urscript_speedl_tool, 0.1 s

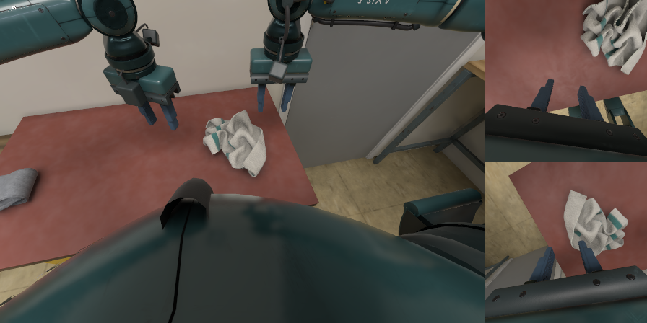R 70 303 365, -1 100 0, -100 -1 -4, 45. L -177 301 311, 0 100 0, 95 0 -30, 45. Base. Camera 674, 0 83 56, 100 0 0

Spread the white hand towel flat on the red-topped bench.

speedl(in_tool([-0.076, 0.025, 0.053, -0.51, -0.03, 0.03]), a=5) # right
rq_move(151) # right
speedl(in_tool([0.023, 0.103, 0.041, 0.04, -0.01, 0.13]), a=5) # left
rq_move(151) # left
set_base([0.000, 0.005, 0.00])
